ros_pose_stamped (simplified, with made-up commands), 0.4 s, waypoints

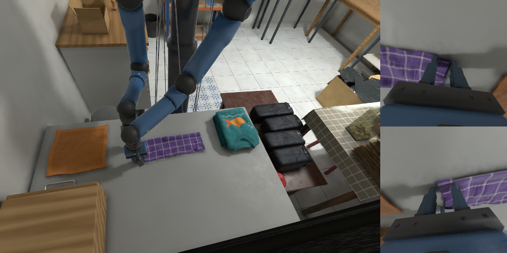R 432 -184 24, 24 11 -96, -37 93 1, 36. L 513 -148 21, -1 3 -100, 33 -94 -3, 31. Base. Camera 921 42 900, -59 5 -81, -6 99 10
right_pose: {position: {x: 0.4317, y: -0.1838, z: 0.0243}, orientation: {x: -0.184, y: 0.974, z: 0.031, w: 0.130}}
right_gripper: {position: 0.0356}
left_pose: {position: {x: 0.5132, y: -0.1480, z: 0.0214}, orientation: {x: -0.986, y: -0.166, z: 0.003, w: 0.017}}
left_gripper: {position: 0.0313}
base: {forward: 0.0000, left: 0.0000, turn_left: 0.000}

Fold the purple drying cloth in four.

right_pose: {position: {x: 0.4317, y: -0.1838, z: 0.0143}, orientation: {x: -0.184, y: 0.974, z: 0.031, w: 0.129}}
left_pose: {position: {x: 0.5132, y: -0.1480, z: 0.0114}, orientation: {x: -0.986, y: -0.166, z: 0.003, w: 0.016}}
base: {forward: 0.0000, left: -0.0001, turn_left: -0.001}
